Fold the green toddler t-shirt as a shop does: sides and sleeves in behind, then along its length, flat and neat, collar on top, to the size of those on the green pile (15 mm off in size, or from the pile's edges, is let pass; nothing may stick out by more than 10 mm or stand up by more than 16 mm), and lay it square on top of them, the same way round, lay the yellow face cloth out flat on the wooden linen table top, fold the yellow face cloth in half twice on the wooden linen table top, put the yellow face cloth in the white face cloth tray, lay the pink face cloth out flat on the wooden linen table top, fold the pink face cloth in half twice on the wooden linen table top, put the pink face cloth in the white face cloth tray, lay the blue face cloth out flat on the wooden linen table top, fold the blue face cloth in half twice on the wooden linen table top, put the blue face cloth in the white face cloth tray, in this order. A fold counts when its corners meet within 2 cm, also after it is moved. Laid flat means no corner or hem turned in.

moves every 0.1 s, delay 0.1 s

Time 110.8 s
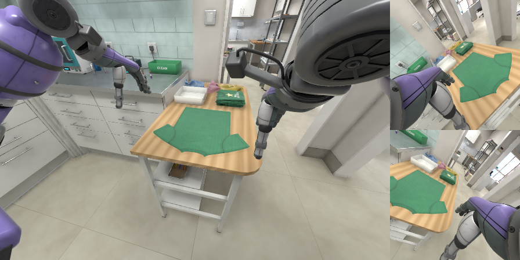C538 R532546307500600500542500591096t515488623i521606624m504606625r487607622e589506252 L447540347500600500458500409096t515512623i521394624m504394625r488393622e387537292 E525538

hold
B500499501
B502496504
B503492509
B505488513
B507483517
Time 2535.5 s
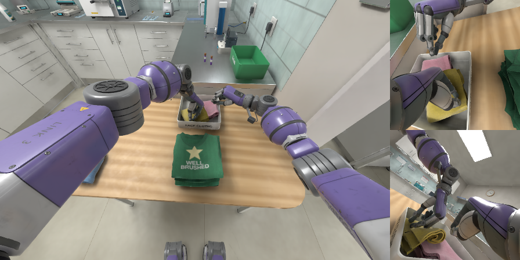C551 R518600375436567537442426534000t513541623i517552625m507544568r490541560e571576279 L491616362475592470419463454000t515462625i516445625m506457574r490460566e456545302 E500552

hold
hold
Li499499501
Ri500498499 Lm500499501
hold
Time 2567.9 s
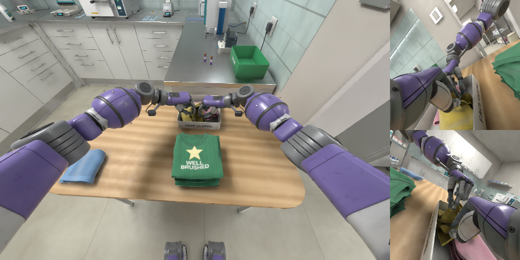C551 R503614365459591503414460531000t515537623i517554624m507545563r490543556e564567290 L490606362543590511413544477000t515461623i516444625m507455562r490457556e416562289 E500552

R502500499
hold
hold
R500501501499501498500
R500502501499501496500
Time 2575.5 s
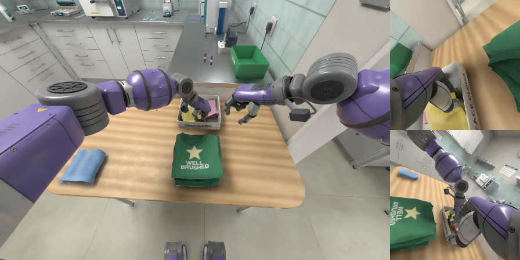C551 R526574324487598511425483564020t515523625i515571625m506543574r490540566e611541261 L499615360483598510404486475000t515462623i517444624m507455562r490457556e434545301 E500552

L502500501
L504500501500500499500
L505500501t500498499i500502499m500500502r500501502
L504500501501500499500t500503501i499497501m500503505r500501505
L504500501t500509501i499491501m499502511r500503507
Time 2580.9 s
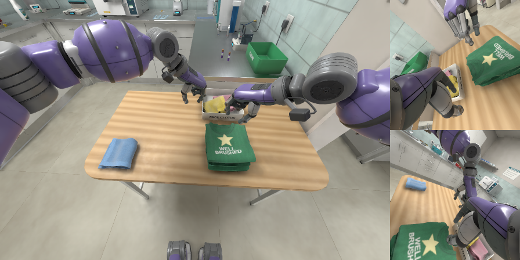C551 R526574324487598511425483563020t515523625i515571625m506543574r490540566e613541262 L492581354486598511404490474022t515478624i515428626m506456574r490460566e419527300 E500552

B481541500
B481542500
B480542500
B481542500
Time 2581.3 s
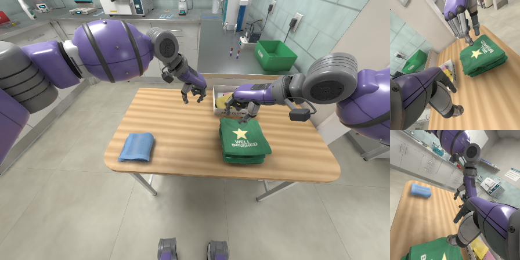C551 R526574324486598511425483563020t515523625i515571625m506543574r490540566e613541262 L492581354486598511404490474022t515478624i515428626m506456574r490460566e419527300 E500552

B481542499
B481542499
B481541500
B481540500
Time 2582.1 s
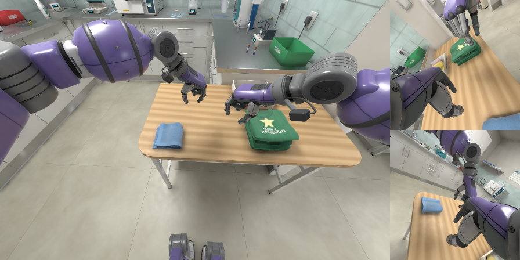C551 R526574324486598511425483563020t515523625i515571625m506543574r490540566e613541261 L492581354486598511404490474022t515478624i515428626m506456574r490460566e419527300 E500552

B485532499
B486530500
B487528500
B489525500
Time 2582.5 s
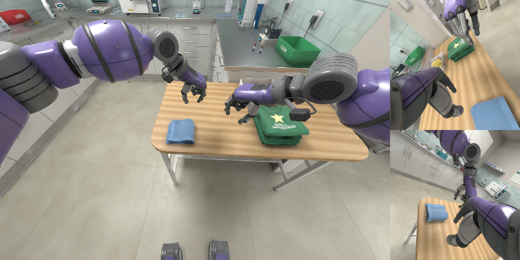C551 R526574324487598511425483564020t515523625i515571625m506543574r490540566e611541261 L492581354487598511404490474022t515478624i515428626m506456574r490460566e417527299 E500552

B490522500
B491520500
B492517500
B494513500
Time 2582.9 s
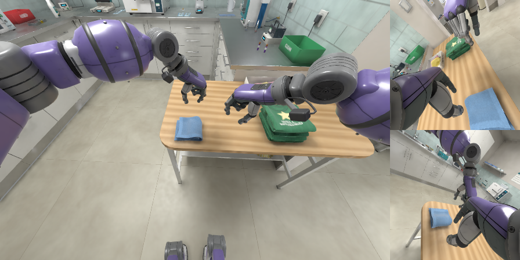C551 R526574324487598511425483564020t515523625i515571625m506543574r490540566e611541261 L492581354487598511404490474022t515478624i515428626m506456574r490460566e417527299 E500552

B495510500
B497507500
hold
hold
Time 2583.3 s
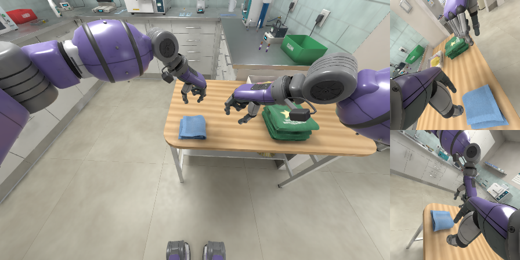C551 R526574324487598511425483564020t515523625i515571625m506543574r490540566e611541261 L492581354487598511404490474022t515478624i515428626m506456574r490460566e417527299 E500552

hold
hold
hold
R499500500 L499500499i500501500
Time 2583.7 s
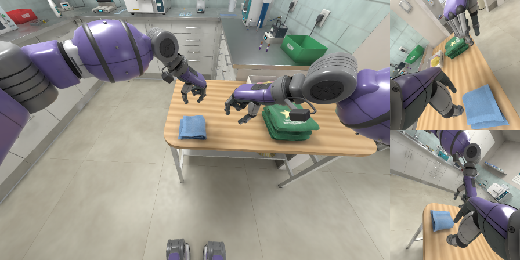C551 R526574324486598511425483563020t515523625i515571625m506543574r490540566e611541261 L492581354486598511404490474022t515478624i515428626m506456574r490460566e417527299 E500552

R496503503500498499500t500499500 L497502495501498498500i500500499
R493506505500496499500t500498500i500501500 L493504490503496495500t500501500i500499500
R489507507499495499500 L489506485504495493500
R487508509499495498500t500498500i500502500 L487507482504494491500t500502500
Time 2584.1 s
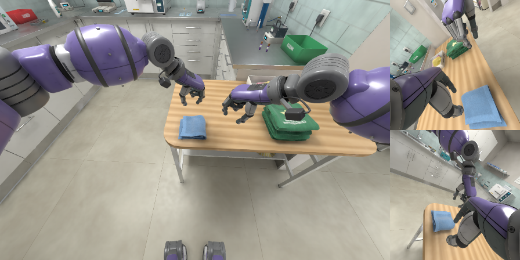C551 R525575326487599511422483561021t515521625i515572625m506543574r490540566e610542262 L491582351490599513405494471022t515479624i515427625m506456574r490460566e413528297 E500552

R485510510499494498500 L486508479504493490500
R485511511499493498500t500498500i500503500 L485509477505492490500i499499500
R483512512499492498500t500498500 L484509474505492489500
R482512513500492498500t500497500i500502500 L484510473505492488500t500502500i500498500
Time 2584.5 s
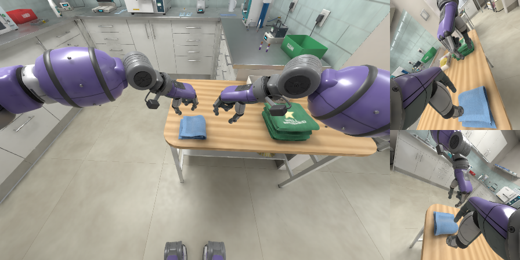C551 R519580330489599508417487554024t515520625i515574625m506543574r490540566e605546270 L485585342502598520408510461024t515480624i515426626m506456574r490460566e400532289 E500552

R481514513499491497500i500502500 L483510473506491487500
R481514513499491497500t500497500i500502500 L482511472506490487500
R480514514499491497500i500502500 L481512470507490486500i500499500
R480514514499491498500t500498500i500502500 L482512471507490486500t501502500i500498500
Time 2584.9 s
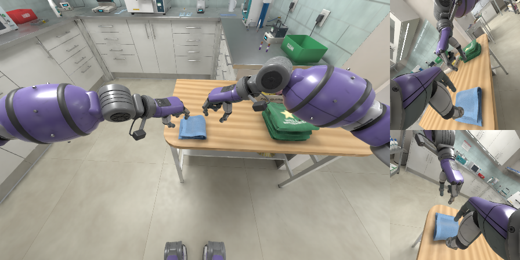C551 R511585335492600505410491543028t515517625i515577625m506543574r490540566e596549278 L479589331516594529418529451027t515482624i515425626m506456574r490460566e386540275 E500552

R480514514499491498500t500498500i500502500 L482512470507490487500
R481514514500491497500t501498500i500502500 L482511472506491487500t500502500
R482513513500492497500t501498500i500502500 L483511473506491488500e486515453
R482513512499492498500t500499500 L484511474506491488500i500499500e489512456
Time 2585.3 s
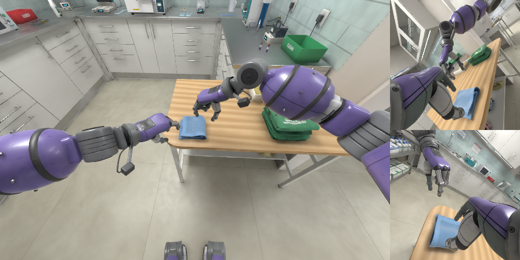C551 R503591341495600503405494531032t515514625i515579625m506543574r490540566e586552286 L472593320529587540432548445029t515484624i515423626m506456574r490460566e377549255 E500552

R484511511499493498500t500498500i500502500 L486510476506492489500t500501500e493511459
R484512511499493498500 L486511476505492489500e495510460
R485509511500493498500t500497500i500502500 L486510478505492490500t500501500i500499500
R486511509500494498500t500499500 L487510479505493491500t500501500
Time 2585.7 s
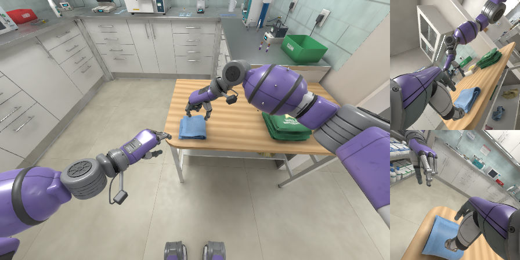C551 R496596345498600500402497521034t515513625i515581625m506543574r490540566e576553292 L466597310536578550447562442031t515485624i515422626m506456574r490460566e373553238 E500552

R488508509500495498500t500498500i500502500 L489508482504494492500i500499500
R490508507499496499500 L491507484503495493500
R494504504500497499500 L495504490502497495500
hold
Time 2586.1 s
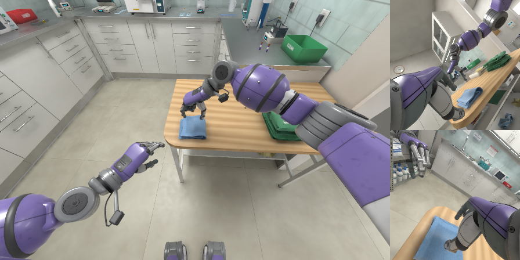C551 R492599348500600500401500514037t515511625i515583625m506543574r490540566e567554295 L462599303540571558459570442032t515485624i515421626m506456574r490460566e373555226 E500552

R500500501
L500501500
hold
hold
R498508500500499500500t500502500i500498500
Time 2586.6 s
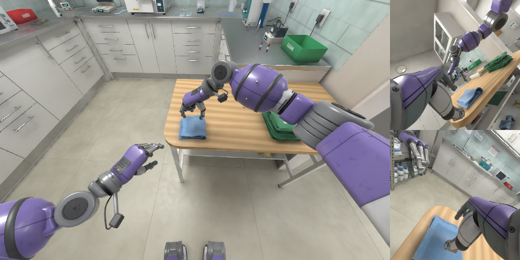C551 R492599349500600500401500513038t515510625i515583625m506543574r490540566e567553295 L462600303541571558460571442032t515485624i515421626m506456574r490460566e373555226 E500552

R496516500500497500500t500503500i500497500
R494521499500497500500t500507500i500492500m500500498r500500498e492506500
R495521499500497500500t500504500i500496500m500501500r501500500
R495520500500497500500t500504500i500495500m500500501
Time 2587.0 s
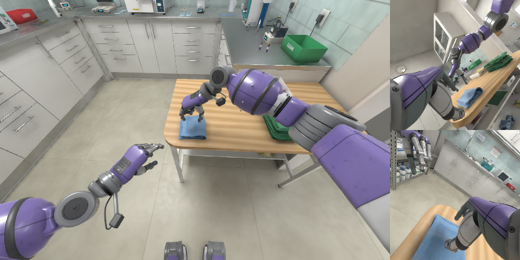C551 R490604349500600500401500510033t515514625i515580625m506543574r490540566e565556295 L462600303541571558460571442032t515485624i515421626m506456574r490460566e373555226 E500552

R495520499500497501500t500503500i500496500m500500501r500500501
R497516500500498500500t500504500
R499513500500499500500t500502500
R500511500t501507499i501493499m500500498r500500498
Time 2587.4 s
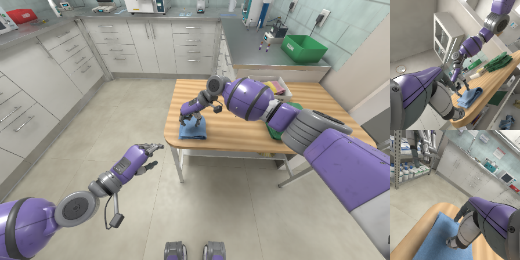C551 R489612348500600500400500507025t515518625i515574625m506543574r490540566e561559295 L462600303541571558460571442032t515485624i515421626m506456574r490460566e373555226 E500552

R500511500t500501500i500499500m500501500r500499500
R500511500i500501500m500500501r500500501
R500510500r500500501
R500507500
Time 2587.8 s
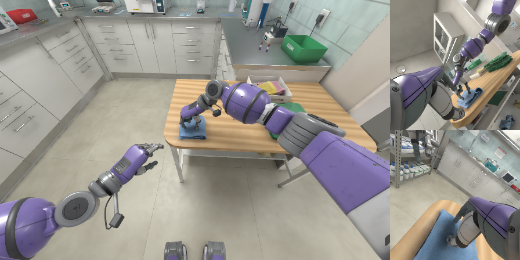C551 R489617349500600500400500506022t515521624i515573625m506544574r490540566e560561294 L462600303541571558460571442032t515485624i515421626m506456574r490460566e373555226 E500552

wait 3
Rt501498500
Rt502498500i499501501
R500502499
hold
R501503499
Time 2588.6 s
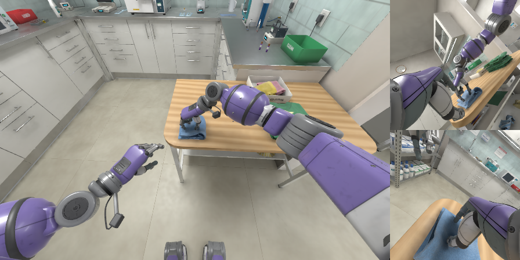C551 R488618349500600500400500506023t514520624i515573626m506543574r490540566e559561294 L462600303541571558460571442032t515485624i515421626m506456574r490460566e373555226 E500552

hold
Rt503499501
R500502500
Ri500501499
hold
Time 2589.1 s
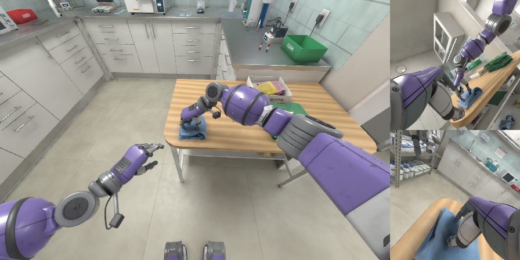C551 R489619349500600500400500506023t515520625i515573626m506543574r490540566e559562294 L462600303541571558460571442032t515485624i515421626m506456574r490460566e373555226 E500552

R501503499t502499500
R501503498
R502503495
R502502493
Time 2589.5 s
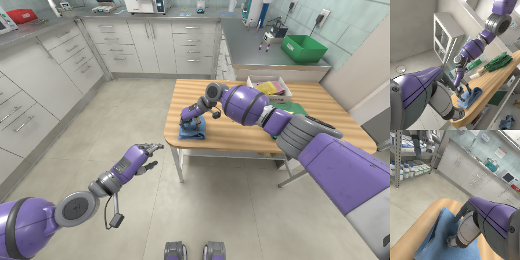C551 R489619348500600500400500506023t515520624i515574625m506543575r490540566e560562294 L462600303541571558460571442032t515485624i515421626m506456574r490460566e373555226 E500552

R503503492
R503503493i500500501
R503503493
R503502493t502498500
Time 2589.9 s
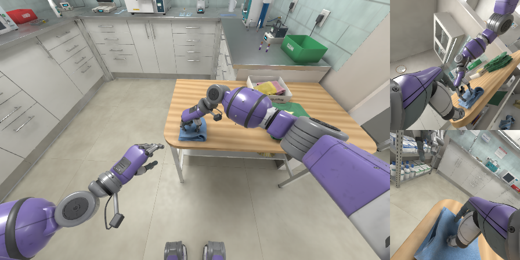C551 R489619346500600500400500506023t515521624i515574625m506543575r490540566e562562293 L462600303541571558460571442032t515485624i515421626m506456574r490460566e373555226 E500552

R503503492i500499500
R503503492
R503503493
R503503493
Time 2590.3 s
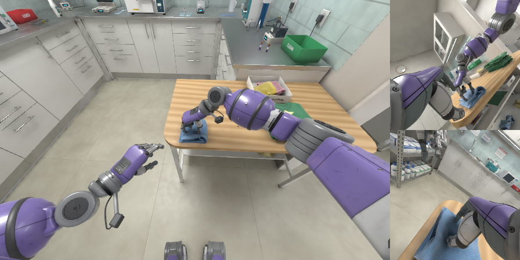C551 R490619343500600501400500506023t515521624i515574626m506543575r490540566e565563292 L462600303541571558460571442032t515485624i515421626m506456574r490460566e373555226 E500552

R504503492
R504503492
R504503492
R503503492
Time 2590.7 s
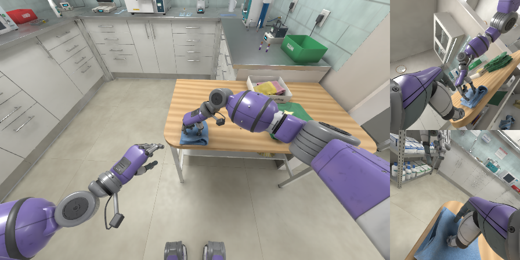C551 R491619341500600501400500506023t515521624i515574626m506543575r490540566e567563291 L462600303541571558460571442032t515485624i515421626m506456574r490460566e373555226 E500552

R503503493t502498501
R503503492
R503503492
R503503492t502497500i500499499
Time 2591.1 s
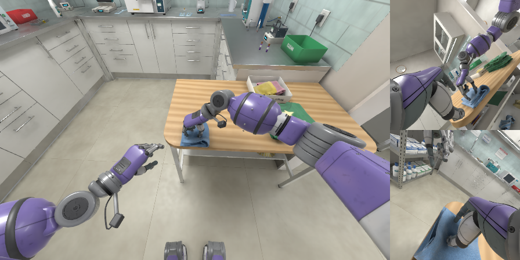C551 R492619338500600501400500506023t515521625i515573626m506543575r490540566e569564290 L462600303541571558460571442032t515485624i515421626m506456574r490460566e373555226 E500552

R504503492
R504504492
R503503493
R503503493t501502500i501498500m500500499
